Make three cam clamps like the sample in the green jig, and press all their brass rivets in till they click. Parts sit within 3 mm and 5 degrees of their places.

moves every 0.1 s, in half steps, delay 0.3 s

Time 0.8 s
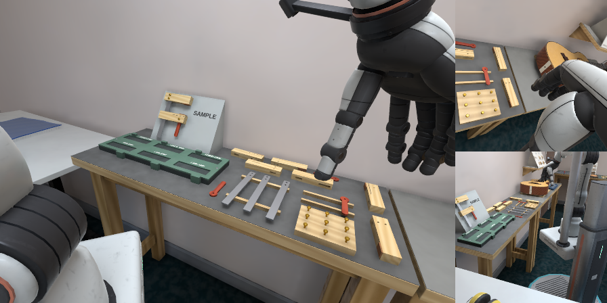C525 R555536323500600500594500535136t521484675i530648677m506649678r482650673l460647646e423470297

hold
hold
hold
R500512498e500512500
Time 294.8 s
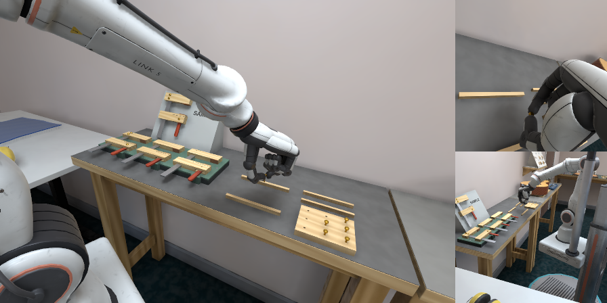C525 R528580379509600503591490541000t524554654i526580656m509564589r486561579l469559572e424482294

R413504565
R415502565
R417500562
R415502563
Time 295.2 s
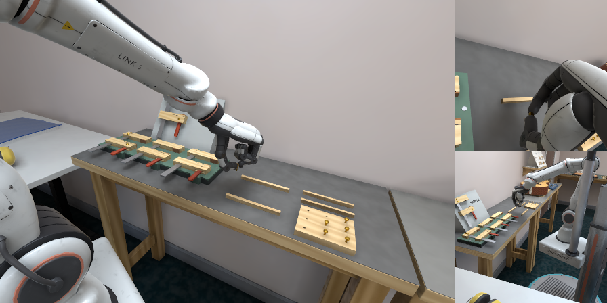C525 R507581395509600503591490541000t524554654i526580656m509564589r486561579l469559572e427482290

R415502563
R415502565
R415502565
R415502563
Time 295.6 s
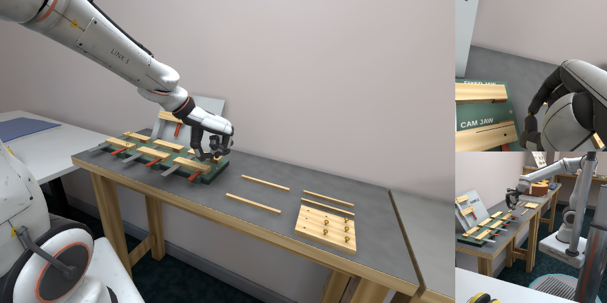C525 R491581407509600503591490541000t524554654i526580656m509564589r486561579l469559572e431481293

R417502562
R417502562
R415502565
R420502566
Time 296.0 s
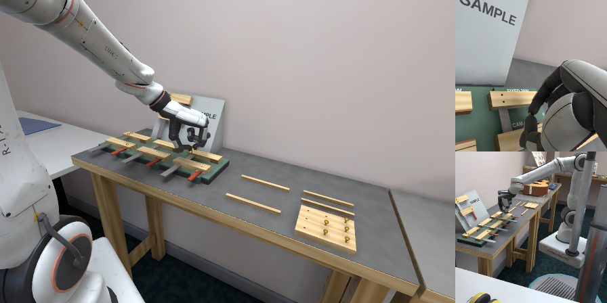C525 R472581421509600503591490541000t524554654i526580656m509564589r486561579l469559572e435480303

R425506569
R432510573
R442512570
R454512563
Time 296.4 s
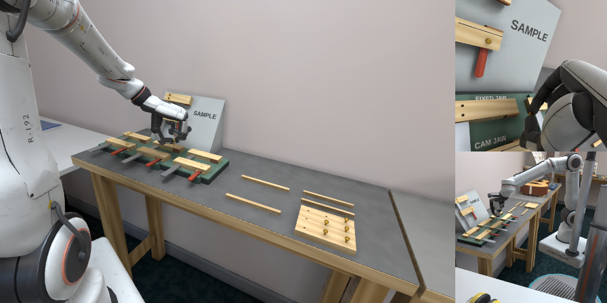C525 R452582437509600503591491541000t524554654i526580656m509564589r486561579l469559572e432482321

R465510550
R476506535
R487504522
R496500509
